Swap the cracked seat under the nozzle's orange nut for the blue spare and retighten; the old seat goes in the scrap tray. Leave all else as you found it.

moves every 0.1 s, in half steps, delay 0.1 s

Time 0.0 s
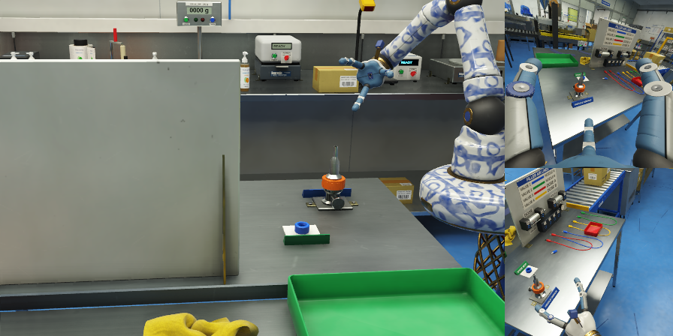C519 R580570648458507409415531542142t500418647i571541647m429541647e650514660

hold
B500499502
B499495506
B497490511
B495485517
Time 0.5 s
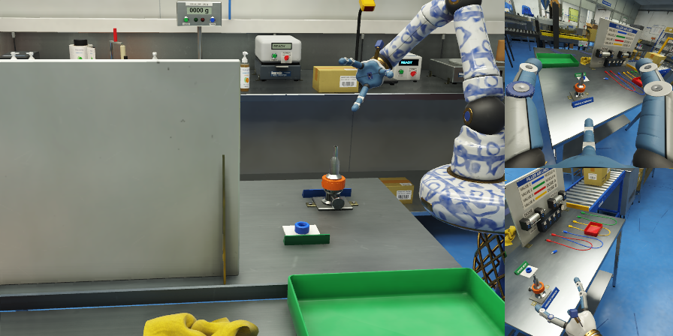C519 R580570648460507409414531540142t500418647i571541647m429541647e650514662

B494481523
B493477529
B492472534
B492468538
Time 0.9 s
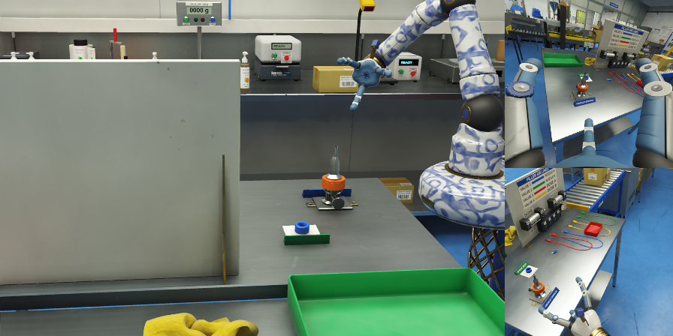C519 R579570650468507406411531533142t500418647i571541647m429541647e647514670

B491465542
B490462545
B489459549
B489457551
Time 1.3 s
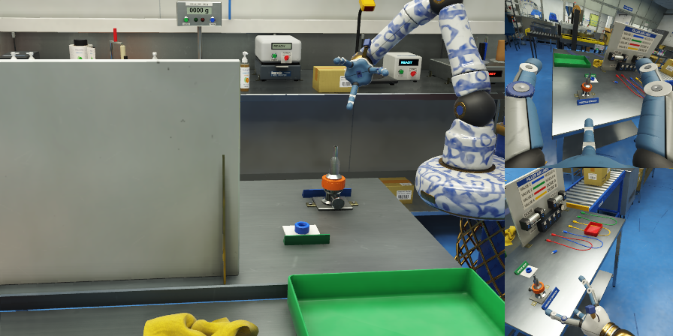C519 R577570654481507402407531520142t500418647i571541647m429541647e642514683

B488455554
B488454555
B488453557
B488453556
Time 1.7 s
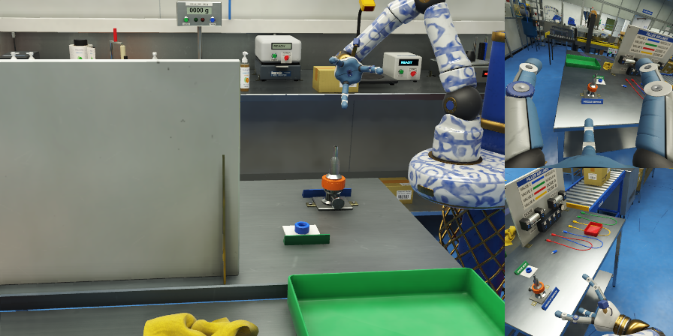C519 R573570658498507400405531504142t500418647i571541647m429541647e633514697

B488453555
B489454554
B489456553
B489458551
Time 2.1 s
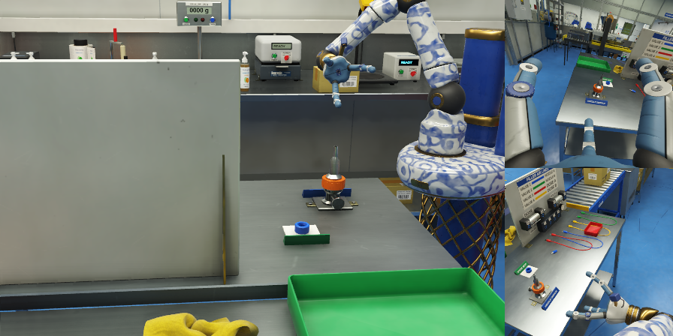C519 R569571661514507401406531489142t500418647i571541647m429541647e621514710

B489460548
B490463544
B491467540
B492470536
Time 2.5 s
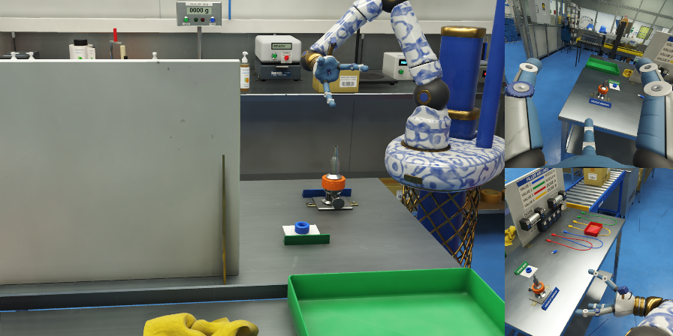C519 R566570663528507404408531476142t500418647i571541647m429541647e611514719

B493474531
B494478527
B495483521
B496487515
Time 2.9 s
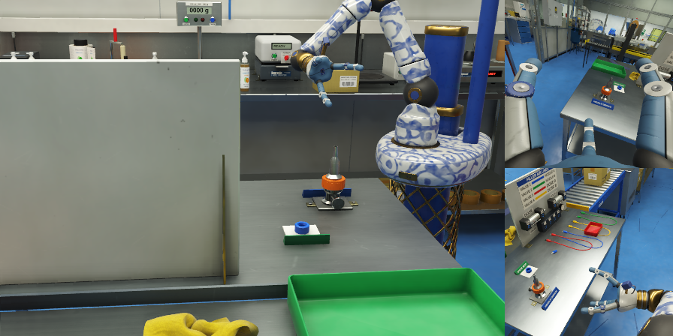C519 R563571664536507407410531468142t500418647i571541647m429541647e603514723

B497492509
B499496504
B501496503
B503492505
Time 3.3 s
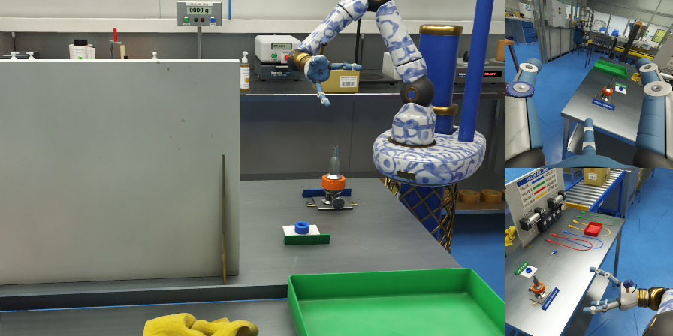C519 R563570665537507407411531467142t500418647i571541647m429541647e601514724

B505485509
B507478513
B509472517
B510467520
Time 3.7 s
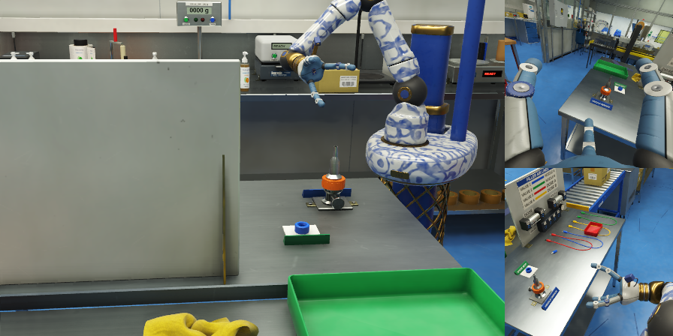C519 R555570664541507409412531463142t500418647i571541647m429541647e592514725

B512462524
B514457527
B516452530
B517447532
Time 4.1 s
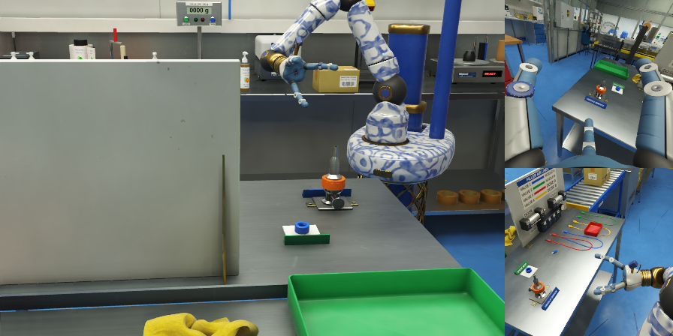C519 R541570661548507413416531456142t500418647i571541647m429541647e573514725

B519444534
B520441536
B521438538
B521436540
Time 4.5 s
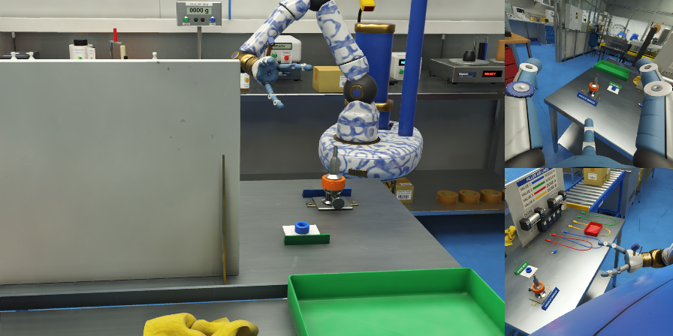C519 R521570655557507418421531447142t500418647i571541647m429541647e546514722

B522435540
B523434541
B523433541
B522434541
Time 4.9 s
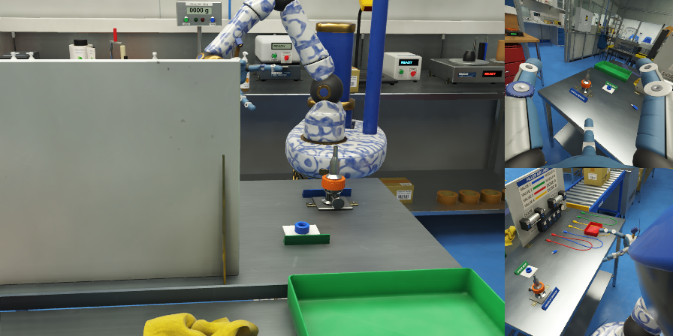C519 R500571646567507426428531438142t500418647i571541647m429541647e516514716

B522435540
B522437539
B521438538
B520441536
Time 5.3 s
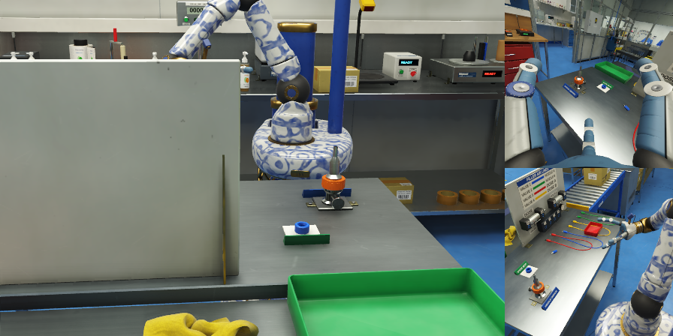C519 R480571635575507435436531430142t500418647i571541647m429541647e488514706

B519444535
B517448533
B515451530
B514456526
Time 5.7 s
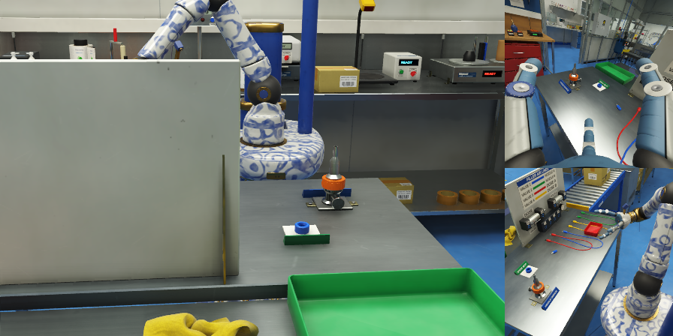C519 R465571624582507443444531424142t500418647i571541647m429541647e466514696

B513461523
B511468520
B508473517
B506479513
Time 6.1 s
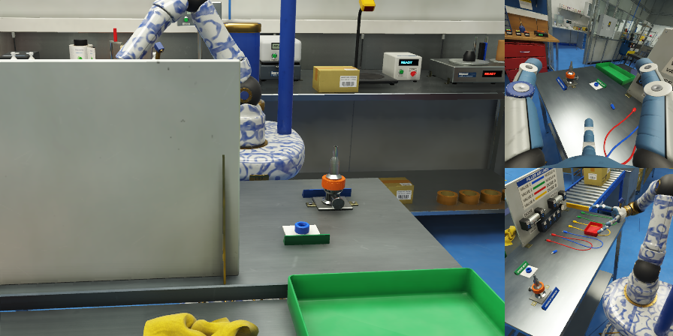C519 R457571617585507448449531420142t500418647i571541647m429541647e452514688

B505485509
B503491506
hold
hold
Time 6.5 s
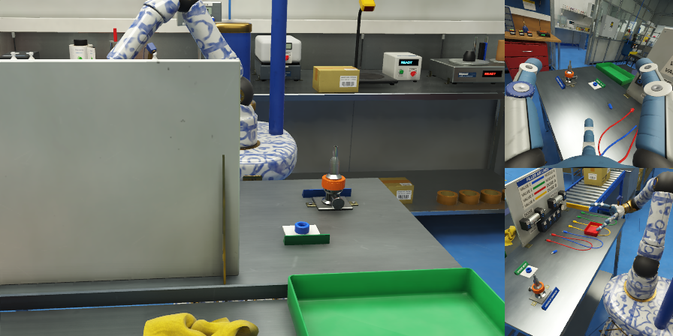C519 R454571614586507450450531419142t500418647i571541647m429541647e449514685

hold
hold
hold
hold
R506502498503496501500t500504500i497498500m503498500
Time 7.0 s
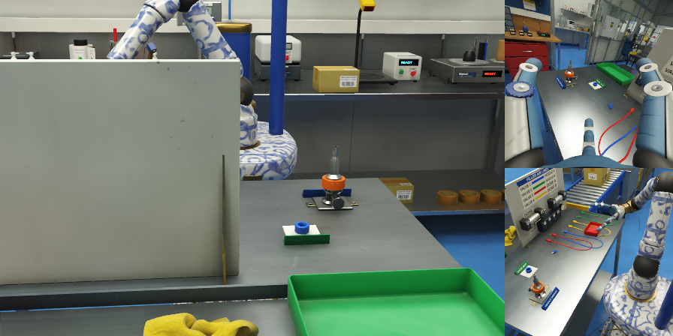C519 R454570614586507450450531419142t500418647i571541647m429541647e449514685

R512506493508492503500t500509500i492495500m508495500
R522512485513488506500t500512500i490494500m510494500
R533516481516482509500t500510500i491495500m509495500
R539518479519478510500t500507500i491495500m509495500
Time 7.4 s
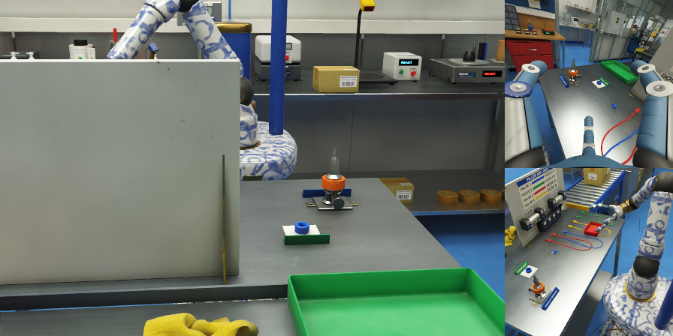C519 R458573612589513457455535418126t500429647i561535647m439535647e449514682

R544520476522476513500t500505500i491495500m509495500
R546520476525476516500t500505500i491495500m509495500
R545520478524476517500t500506500i491495500m509495500
R545516478522476517500t500507500i491495500m509495500
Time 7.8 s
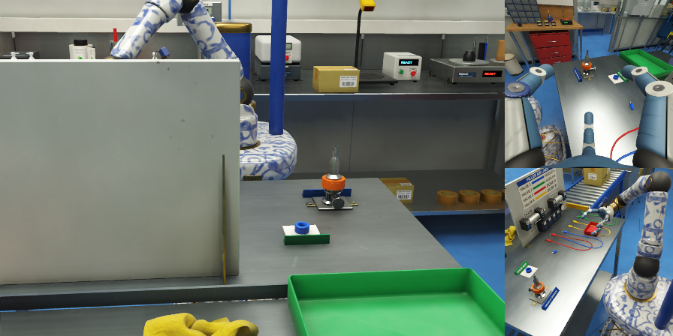C519 R468577608593528477466546418105t500437647i551529647m449529647e450514675

R545512478521478520500t500508500i497498500m503498500
R548506479520478524500t500508500i496498500m504498500
R548502479520480524500t500508500i497498500m503498500
R548500479518480525500t500501500i493496499m507496499
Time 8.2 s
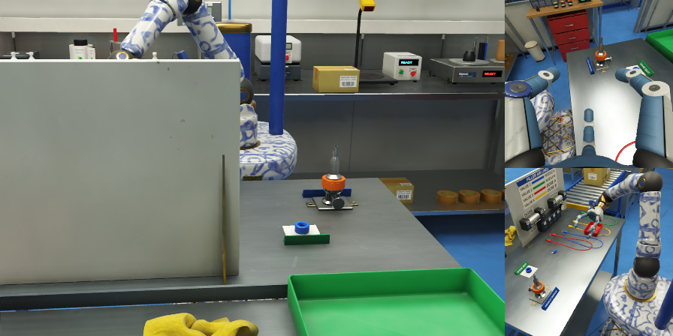C519 R478580604589545499472554421089t500446647i545526647m455526647e454514668

R548498479515480527500t500515498i475486494m525486494
R552496478513482529500t500501500i500500499m500500499
R553496477512484530500t500501500i506504501m494504501
R553498477510484531500t500495500
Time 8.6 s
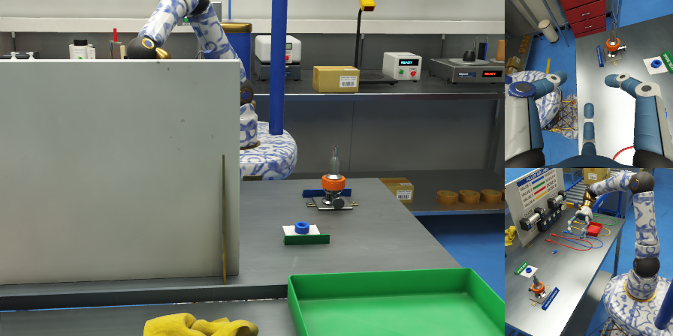C519 R488580599577561518472558423066t500454647i533519645m467519645e460514661

R555498476508484531500
R559498475504484533500i502501500m498501500
R563498475502486533500
R568496476498486535500
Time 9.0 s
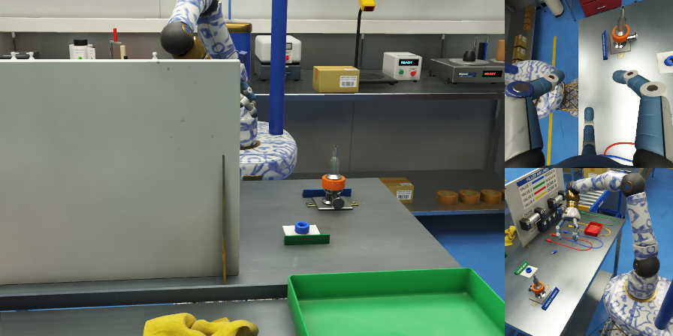C519 R500581594557576530468554423082t500451646i542525647m458525647e468515654

R570496477494486534500
R577498477490488534500
R581498477487490533500
R586498479482490531500
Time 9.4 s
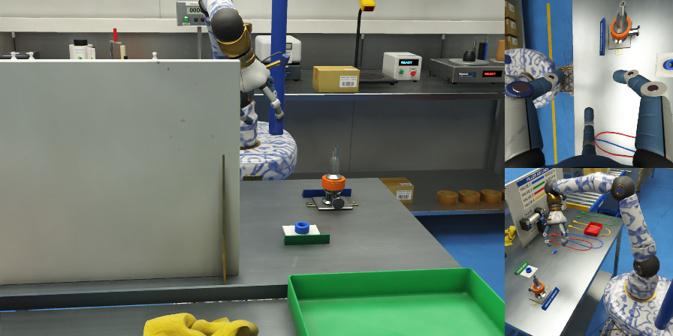C519 R515581589532590531463542417082t500451646i542525647m458525647e479516648

R594498483479490529500
R603498488476492526500
R604498492473492523500e556504495
R598498499472492517500
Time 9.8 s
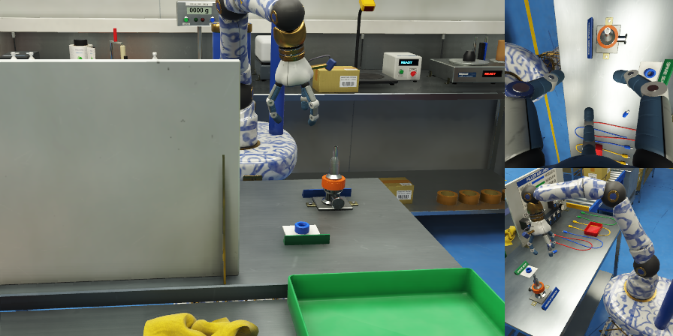C519 R536581585510598517462520410082t500451646i542525647m458525647e492517646

R586500501475494512500
R563500501481496507500
R539500502489502504500
R518500502494526502500
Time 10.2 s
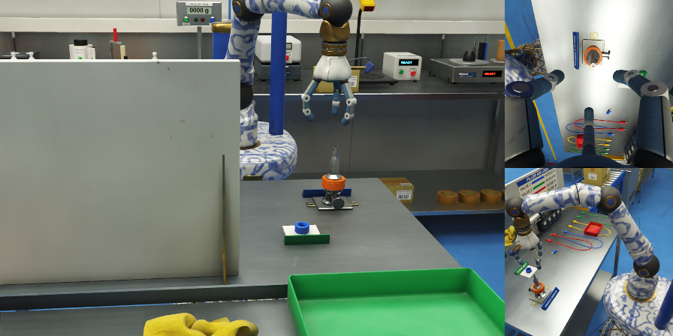C519 R552581585500600502465502406082t500451646i542525647m458525647e500518646

R504502500498554501500
R500502500499580498500
R500504500499600498500
R500504500500608500500
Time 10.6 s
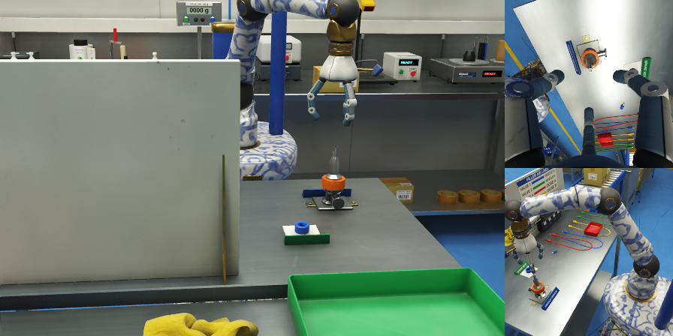C519 R554581584500600500426500433082t500451646i542525647m458525647e503517648

R498502501500608500500
R498502501498606501500
R500502500500608500500
R502504499500608500500e508500503
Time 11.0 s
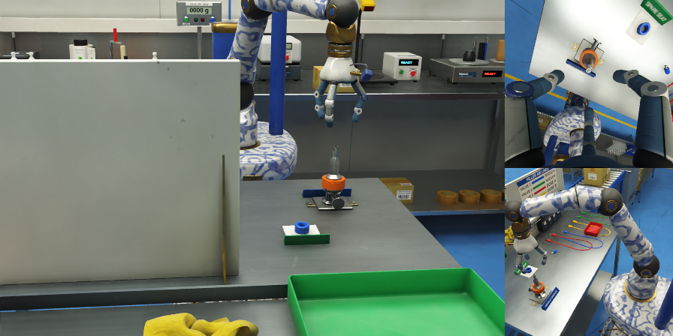C519 R553582585500600500400500508082t500451646i542525647m458525647e506516651

R500504500500604500500
R498502501500578500500
R501502502500550500500
R500504500501538502500e529498519
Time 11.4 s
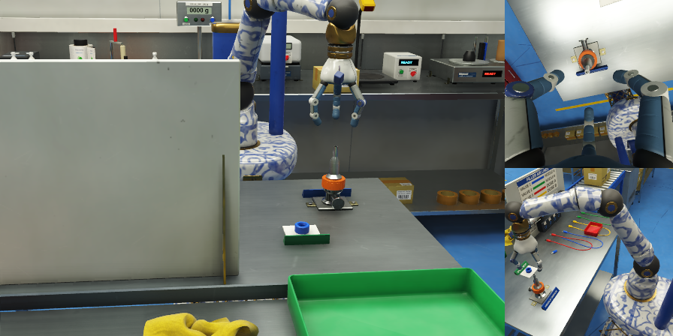C519 R554583585500600500426500568082t500451646i542525647m458525647e507516651

R498504501501536502500
R503500501500536500500
R500500500500536500500
R497500499500536500500e587524541
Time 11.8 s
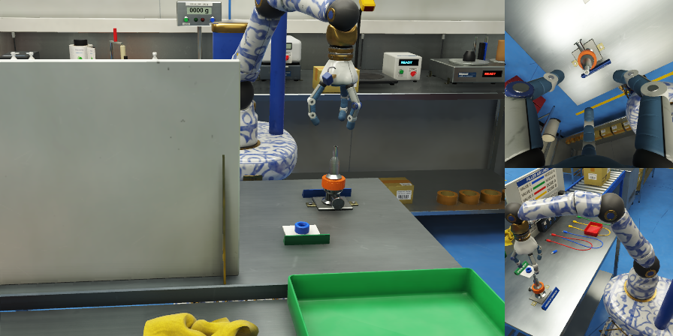C519 R554584585500600501448499586082t500451646i542525647m458525647e521517659

R499496498498534501500e582530535
R499494498496522501500e551522521
R497496499498508501500
hold
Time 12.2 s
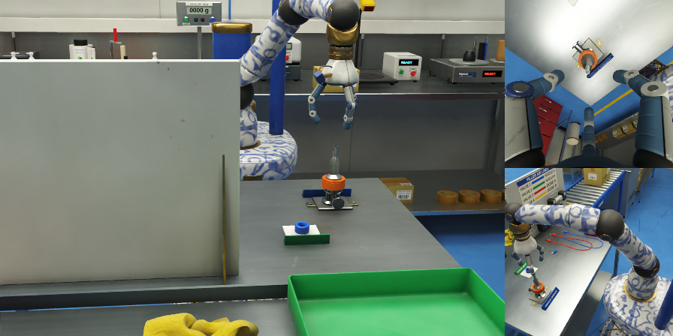C519 R554583585500600500466500594082t500451646i542525647m458525647e532521663

hold
hold
R499510498t500503500i498498500m502498500
R499524498500502500500t500509500i490494499m510494499
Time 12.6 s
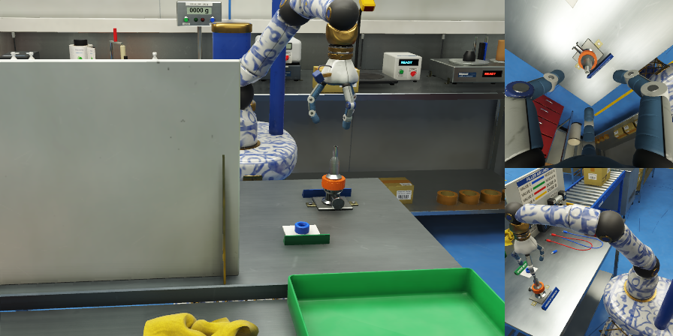C519 R554583585500600500467500594082t500451646i542525647m458525647e532521663

R500544496t500502500i498499500m502499500e515510501
R502560495t500509499i489494498m511494498
R502576495t500498500i503502500m497502500
R500586496
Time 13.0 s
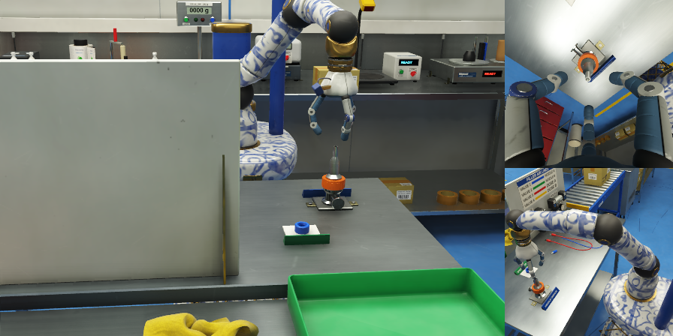C519 R554594584500600500467500595065t500458646i534520646m466520646e536524662

R501586497
R501578497
R500562500
R500544500
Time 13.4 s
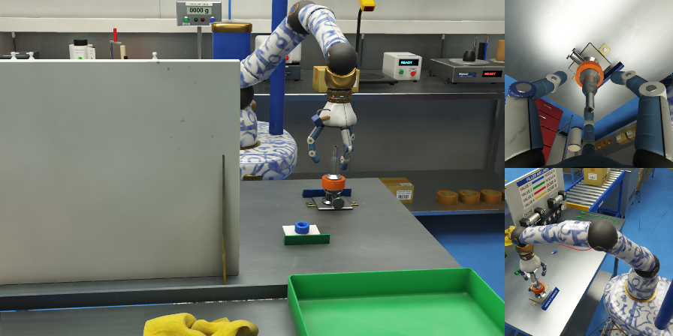C519 R554613583500600500467500594075t500455646i539523646m461523646e539528660

R500528500
R500518500
R500510500
R498504501
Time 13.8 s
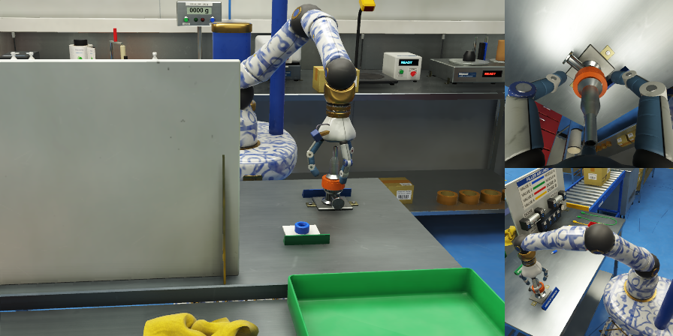C519 R554618583500600500467500595075t500454646i539523646m461523646e540530659

R498502501
hold
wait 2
R500500500t500501500i499499500m501499500
R500506500t500510499i487493498m513493498
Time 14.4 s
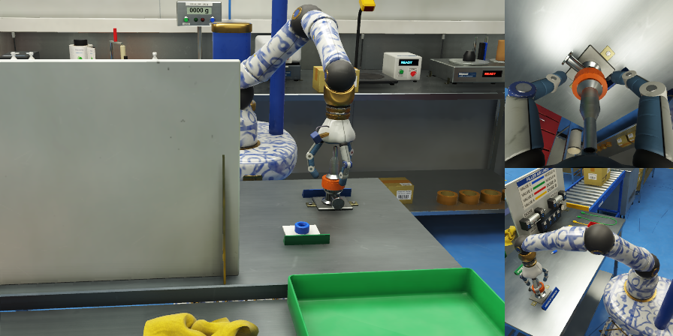C519 R554619583500600500467500595075t500454646i539523646m461523646e540530659

R500510500t500502500i498499500m502499500
R498510501t500510498i489493498m511494498
R498508501t500497500i504502501m496502501
R501508502t500497501
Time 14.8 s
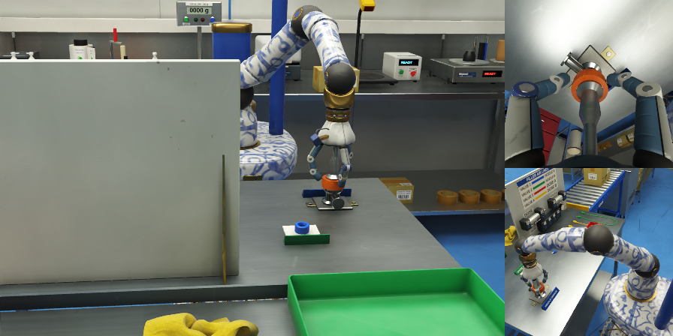C519 R554621583500600500467500595057t500462645i531518645m468518645e541530659

R500510500m494503501
R500510500m497502501
R500510500m499501500
R500510500
